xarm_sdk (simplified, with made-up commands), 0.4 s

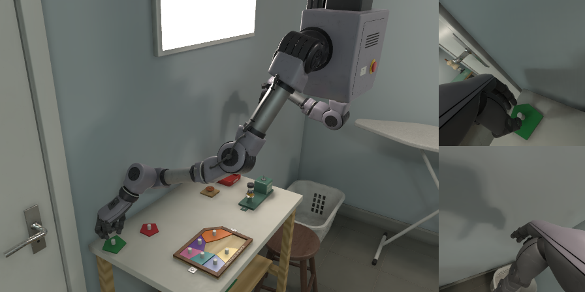R 480 -387 1079, 6 1 -100, 78 -62 4, 96, tips 15 -12 123, 26 105 124, 5 106 125, -16 106 122, -40 102 103. L 458 598 901, 0 0 -100, -42 -91 0, 25, tips 15 -27 124, 22 -67 125, 5 -67 125, -11 -40 66, -27 -37 59. Base. Camera -421 1203 1671, 55 -73 -41, -80 -61 2
right.set_servo_cartesian([480.0, -386.7, 1078.9, 177.6, -2.5, 51.4])
right.set_gripper_position(850)
right.move_thumb(15.0, -12.0, 123.1)
right.move_index(25.9, 105.4, 124.4)
right.move_middle(5.0, 106.3, 125.3)
right.move_ring(-16.1, 106.2, 121.7)
right.move_little(-39.7, 102.0, 103.2)
left.set_servo_cartesian([457.9, 598.5, 901.3, 179.8, -0.1, -25.1])
left.set_gripper_position(220)
left.move_thumb(14.8, -26.9, 124.1)
left.move_index(22.2, -66.7, 125.1)
left.move_middle(5.0, -66.7, 125.2)
left.move_ring(-11.3, -40.3, 66.0)
left.move_little(-27.0, -37.4, 59.2)
base.move(0.0, 0.0, 0.0)

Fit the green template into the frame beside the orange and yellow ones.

right.set_servo_cartesian([479.6, -387.1, 1078.9, 177.6, -2.5, 51.4])
left.set_servo_cartesian([458.6, 598.4, 898.8, 180.1, -0.3, -25.6])
left.set_gripper_position(219)
left.move_thumb(14.9, -26.8, 124.1)
left.move_index(22.1, -66.8, 125.1)
left.move_middle(5.0, -66.5, 125.2)
left.move_ring(-11.4, -40.3, 65.7)
left.move_little(-27.2, -37.4, 59.3)
base.move(0.0, 0.1, 0.0)
